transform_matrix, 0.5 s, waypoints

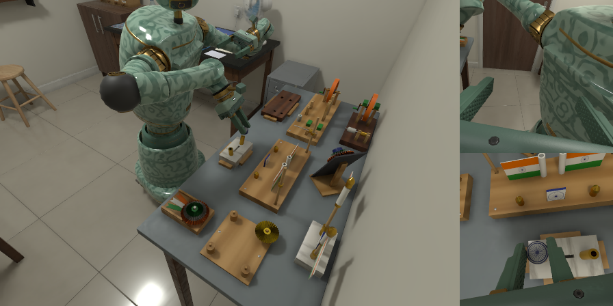R 508 -301 102, 60 -10 -79, -18 -98 -1, 28. L 351 43 230, -57 -78 -25, -81 58 4, 110. Camera 616 -965 597, -17 72 -68, 96 26 4
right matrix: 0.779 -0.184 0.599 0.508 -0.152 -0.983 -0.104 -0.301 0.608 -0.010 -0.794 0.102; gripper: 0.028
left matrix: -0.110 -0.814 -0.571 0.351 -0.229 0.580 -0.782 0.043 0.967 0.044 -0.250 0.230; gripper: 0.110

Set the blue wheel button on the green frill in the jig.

right matrix: 0.717 -0.425 0.552 0.474 -0.340 -0.905 -0.256 -0.498 0.608 -0.004 -0.794 0.102; gripper: 0.000
left matrix: -0.111 -0.813 -0.571 0.351 -0.229 0.580 -0.781 0.043 0.967 0.044 -0.251 0.230
